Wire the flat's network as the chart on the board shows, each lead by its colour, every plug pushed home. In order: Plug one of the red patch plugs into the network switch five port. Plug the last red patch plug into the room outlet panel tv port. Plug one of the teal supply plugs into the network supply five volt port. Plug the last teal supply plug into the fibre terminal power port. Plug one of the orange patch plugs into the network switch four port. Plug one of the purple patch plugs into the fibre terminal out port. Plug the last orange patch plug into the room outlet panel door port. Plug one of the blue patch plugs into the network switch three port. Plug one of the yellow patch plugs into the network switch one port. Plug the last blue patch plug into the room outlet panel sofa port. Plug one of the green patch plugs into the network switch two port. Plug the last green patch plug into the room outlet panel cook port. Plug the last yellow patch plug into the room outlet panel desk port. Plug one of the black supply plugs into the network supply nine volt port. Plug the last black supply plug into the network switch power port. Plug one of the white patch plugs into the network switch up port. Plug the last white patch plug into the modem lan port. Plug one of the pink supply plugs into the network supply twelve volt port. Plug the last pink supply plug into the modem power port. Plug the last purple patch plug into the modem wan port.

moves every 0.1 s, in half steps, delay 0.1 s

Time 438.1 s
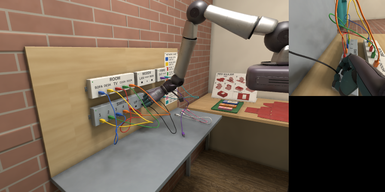C513 R499572488441567546438500421000t518538606i519553607m506544572r490541565l479539559e563453461

Rm500500497r500500497l501500497
Rt501513493i502487492m500500497r500500497l501500497
R500496500t501509496i502491495m500500497
R498494499t500506498i501493497m500500497r500500497l500500498
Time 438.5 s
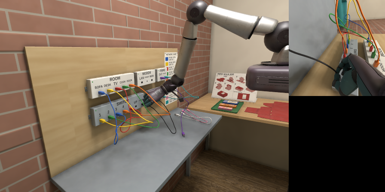C513 R500572488441567546438500421000t518539605i519551607m506544568r491540561l480539555e563453461

R496492500t500503499i501496498m500500497l500501499
R496490500m500500499r499501499l499501500
R495492502m500500502r499501501l500501501
R491494505i500496498m500500503r500500502l500500502
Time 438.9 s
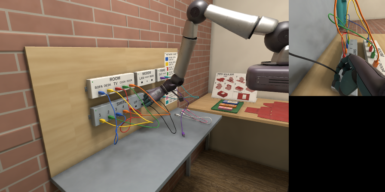C513 R499571488441567546438500421000t519538605i520551607m506544567r490541560l479540554e563453460

R489496510r500500502
R485498513m500500502
R481498517
R478496518
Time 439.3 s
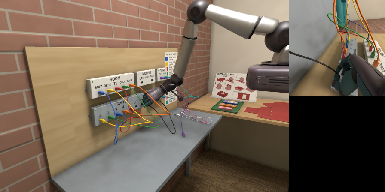C513 R498571488442567546438500421000t519538605i520550607m506543570r490541562l479540556e563453460

R478496518
R477494520
hold
hold
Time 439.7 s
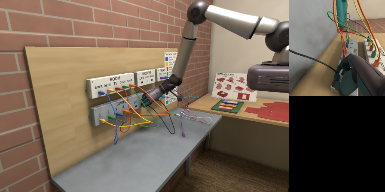C513 R497572488442567545439500421000t519538604i520551606m506544570r490541562l479540556e563454461

R481494520t499506500i501495499m500500499
hold
Rt499507499i500493498r500500499l500500499
hold
Rt499508498i499492497m500500499
